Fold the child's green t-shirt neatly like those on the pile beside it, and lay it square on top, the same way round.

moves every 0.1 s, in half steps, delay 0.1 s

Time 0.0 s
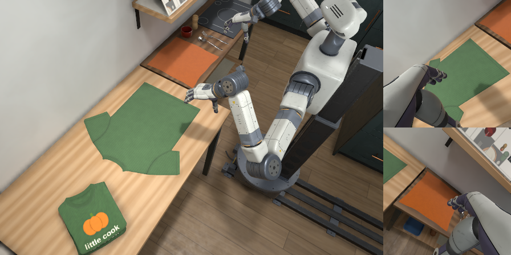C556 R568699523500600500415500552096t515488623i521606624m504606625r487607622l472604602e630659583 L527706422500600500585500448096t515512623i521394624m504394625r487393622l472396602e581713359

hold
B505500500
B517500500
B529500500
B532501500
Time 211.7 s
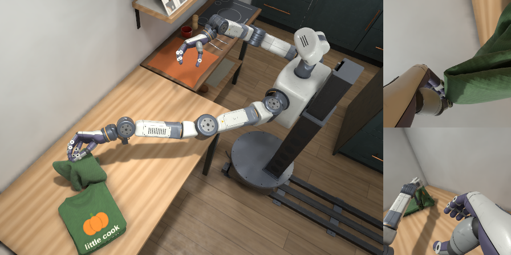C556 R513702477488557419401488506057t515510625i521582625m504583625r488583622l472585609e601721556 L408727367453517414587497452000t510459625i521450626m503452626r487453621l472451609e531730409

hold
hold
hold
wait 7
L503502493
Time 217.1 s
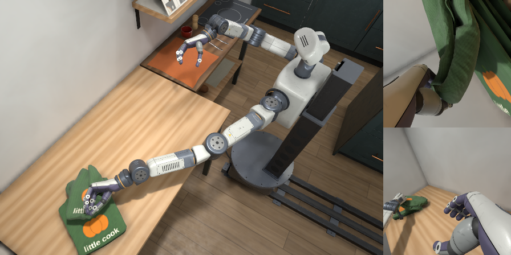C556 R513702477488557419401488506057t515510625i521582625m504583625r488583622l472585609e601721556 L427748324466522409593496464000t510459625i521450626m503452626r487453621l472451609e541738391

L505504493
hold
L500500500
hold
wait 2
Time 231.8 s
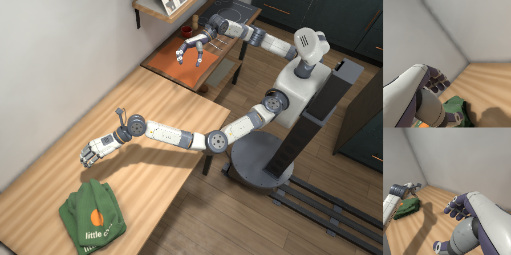C556 R513702477488557419401488506057t515510625i521582625m504583625r488583622l472585609e601721556 L422736373457586475574550544061t522492625i521416625m504416625r488414622l474419609e540734393

Lt509522494i501487499m500487500r499488498l497490497
Lt510520492i501488498m500487499r499488498l497490496
Lt510517491i501491498m500487498r499489498l497490496
Lt510513491i500492498m500487498r500492498l497490495
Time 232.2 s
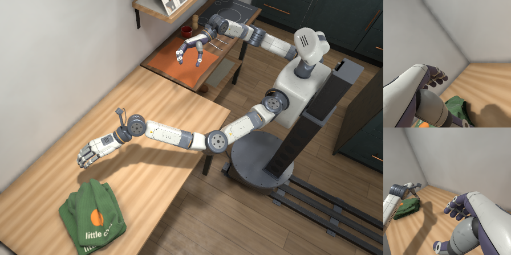C556 R513702477488557419401488506057t515510625i521582625m504583625r488583622l472585609e601721556 L422736373457586475574550544096t535521619i522398624m504397625r487397620l471402605e540734393

Lt510509492m500490498r500493499l497491495
Lt510504494i500496499m500493499r500495499l498491494
Lt508501496i500497499m500494499r500496500l498491494
Lt507500497i500497499r500496499l498492494
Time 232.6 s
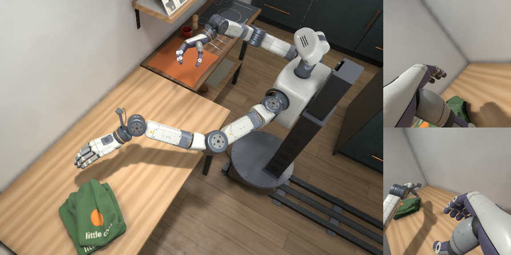C556 R513702477488557419401488506057t515510625i521582625m504583625r488583622l472585609e601721556 L422736373457586475574550544096t548532609i522392622m504384623r487388619l468390598e540734393

Lt504500499m500497500r500496499l498494495
Lt504498500i501496499m500498500
Lt524471502i502490495m500493498r500496499l499498498
Lt538426490i503479487m500486494r499490495l499499498
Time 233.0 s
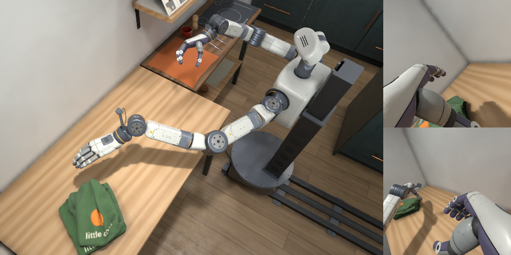C556 R513702477488557419401488506057t515510625i521582625m504583625r488583622l472585609e601721556 L422736373457586475574550544096t555530608i522387621m504380623r487384618l465383592e540734393

Lt520391472i503477484m500476486r497482489l497497497
Lt484398467i503479482m500479486r497481487l496497496
Lt468436477m500486490r497483486l496495494
Li501493492m500493494r498489490
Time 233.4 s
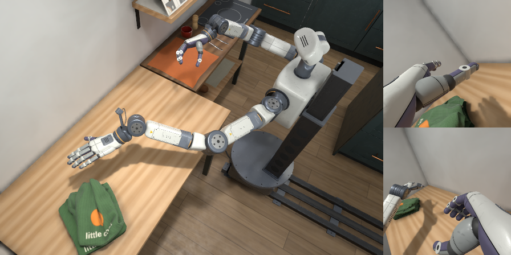C556 R513702477488557419401488506057t515510625i521582625m504583625r488583622l472585609e601721556 L422736373457586474574550544042t578414581i526361603m504355609r484363606l462381590e540734393

Lt490492498i501496495
Lt497499501i499515509m500509506r500502502l499499498
Lt501502502i497541514m501533514r502521514l501508506
Lt503504503i497553506m501550509r503546515l504528512
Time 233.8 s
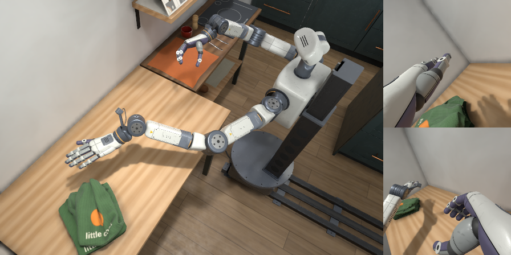C556 R513702477488557419401488506057t515510625i521582625m504583625r488583622l472585609e601721556 L422736373457586475574550544023t561400576i526368607m504357610r483358601l461379588e540734393

Li498540496m501548498r503553504l506544506
Lm500530494r502541493l506540496
Lt501501500i500507497m500513497r501521492l503523493
Lt501501501i500504497m500506498r501508497
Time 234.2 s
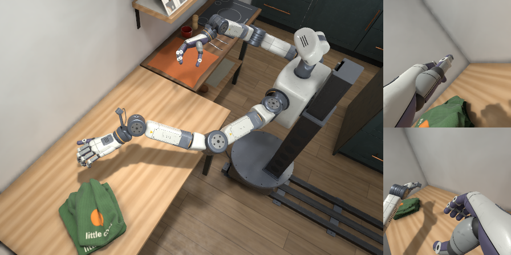C556 R513702477488557419401488506057t515510625i521582625m504583625r488583622l472585609e601721556 L422736373457586475574550544000t564403579i523417608m505412613r486417607l468426594e540734393

Ll501503498
Li499505503m499505503r501505503l501504502
Li498505503m499497503r501504503l502504502
Li499505503m500495502r501494502l502504502
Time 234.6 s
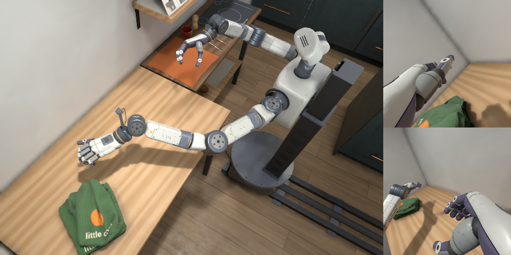C556 R513702477488557419401488506057t515510625i521582625m504583625r488583622l472585609e601721556 L422736373457586474574550544000t565404580i523421606m505416612r487422607l469432592e540734393

Li499503502m500492502r500491502l500493502
Li500501502r500491502
Li500500502m500496502l498492502
Li500499502m500497502r500496502l498491501
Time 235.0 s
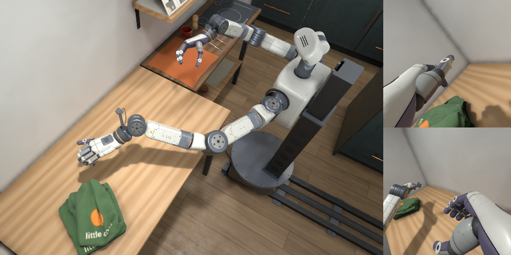C556 R513702477488557419401488506057t515510625i521582625m504583625r488583622l472585609e601721556 L422736373457586475574550544000t565404580i521425610m504409616r488415611l469427596e540734393

Li500498502m500497502r500497502l499492501
Li500498502m500497502r500497502l499493501
Li500498502m500496502r500497502l500495501
Li500498502m500496502r500497502l499496501
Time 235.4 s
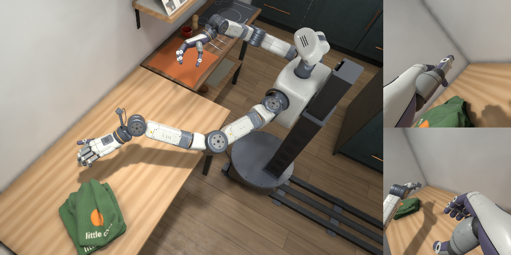C556 R513702477488557419401488506057t515510625i521582625m504583625r488583622l472585609e601721556 L422736373457586475574550544000t565404580i521423613m504405619r488411613l468418597e540734393

Li500498502m500496502r500496502l499497501
Li500497502m500496501r500496501l499497501
Li500497502m500496501r500496501l500497501
Li500497502m500496501r500496501l500497501
Li500497502m500497501r500497501l500497501
Li500497502m500496501r500497501l500497500
Li500497502m500496501r500497501l500497500
Li500497501m500496501r500497501l500497500
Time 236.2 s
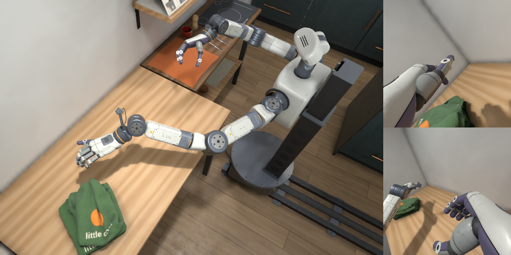C556 R513702477488557419401488506057t515510625i521582625m504583625r488583622l472585609e601721556 L422736373457586475574550544000t565404580i521414619m504392623r487400617l467408599e540734393

Li500496501m500496501r500496501
Li500496501m500496501r499496501l499498500
Lm500496500r499496500l499497500
Li500497501m500496500r500496500
Li500497501m500496500r500496500l500497500
L503504495i500497501m500497500r500497500l500497500
L505510491500502498500i500497501r500497500
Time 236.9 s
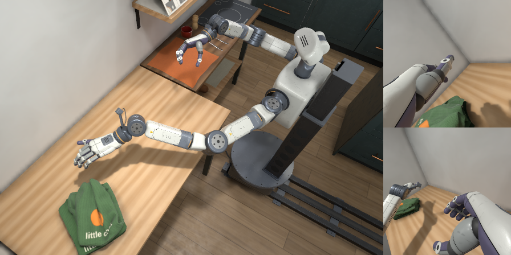C556 R513702477488557419401488506057t515510625i521582625m504583625r488583622l472585609e601721556 L422736373457586474574550544000t565404580i521407621m504384624r487392618l466403600e540734393

L506514487500504498500i500497501r500497500l499497500
L506516485i500496501r500497500l499497500
L508518485502504500500i500496500r500497500
L507520483502506500500i500496500r500497500l500497499
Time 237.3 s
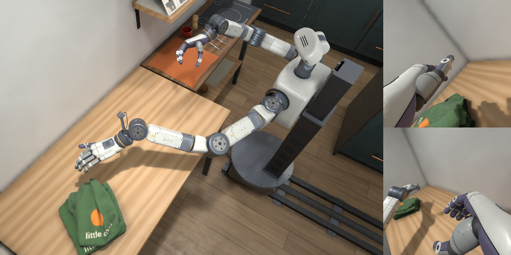C556 R513702477488557419401488506057t515510625i521582625m504583625r488583622l472585609e601721556 L423739370457587475576550543000t565404580i521403622m504384624r487389618l465399599e541735391

L509520480502506498500i500496500r500496500l500497499
L509522480500506498500i500497500r500496499l500497499
L509524478502506498500i500497500r500496499l499498500
L509524478502506498500i500497500r499496499l499498500
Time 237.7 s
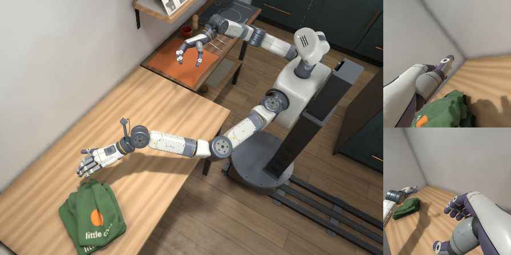C556 R513702477488557419401488506057t515510625i521582625m504583625r488583622l472585609e601721556 L425744366457588478578548539000t565404580i522398622m504384624r487383617l465395598e545736387

L510524476502506498500i500497500l499497499
L511524478500506500500i500497500r500497499l500497499
L512524476500506500500i500497500l500496498
L511524478500506498500i500496499
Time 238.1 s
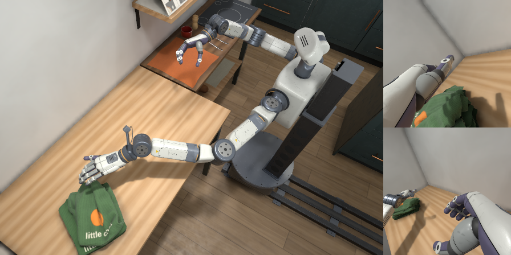C556 R513702477488557419401488506057t515510625i521582625m504583625r488583622l472585609e601721556 L427748362457588480580548537000t565404580i522394622m504384624r486380616l464392597e547737384

L509524478502506498500i500496499l499497498
L509524480502506498500i501496499l499497499
L509522480
L509520480502504500500i500497499l500498498
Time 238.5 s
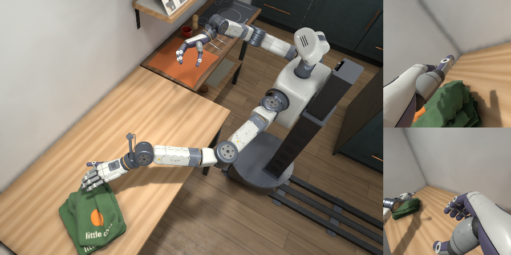C556 R513702477488557419401488506057t515510625i521582625m504583625r488583622l472585609e601721556 L429753358457589482582546533003t565404580i522389621m504384624r486379616l463387595e550737382

L507518483502504500500i500497499l499496497
L508516485500504498500
L506514487500504498500i500498500
L504512489500504500500i500498499
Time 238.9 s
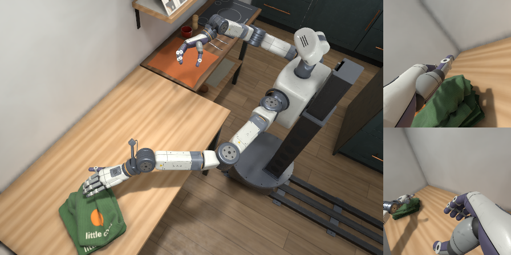C556 R513702477488557419401488506057t515510625i521582625m504583625r488583622l472585609e601721556 L430757354458589484584545531005t565404580i522385620m504384624r486379616l462383592e552737380

L503506493i500497499l500499499
Li500496498
L500500500
Li500498499
hold
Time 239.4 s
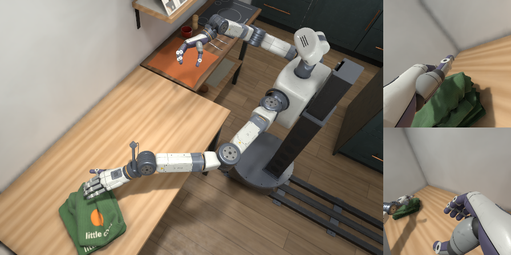C556 R513702477488557419401488506057t515510625i521582625m504583625r488583622l472585609e601721556 L431758353457589484584545530007t565404580i522381618m504384624r486379616l462382592e553737379

L500502500502500500500
L500506500
L500508500502502500500
L500510500504502499500
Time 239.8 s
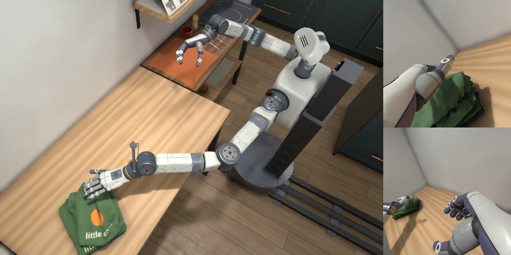C556 R513702477488557419401488506057t515510625i521582625m504583625r488583622l472585609e601721556 L431759353457589485584545530007t565404580i522380618m504384624r486379616l462382592e553737379

L500512500504502501500
L500514500504502501500
L500512500
L500512498504502499500
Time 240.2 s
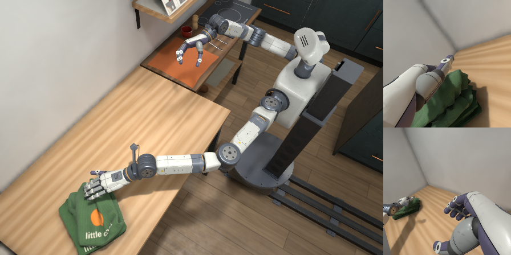C556 R513702477488557419401488506057t515510625i521582625m504583625r488583622l472585609e601721556 L431762353457589489584545530007t565404580i522380618m504384624r486379616l462382592e553737379

L500512500504502499500
L500512500504502501500
L500512500504502501500
L500512500504502501500
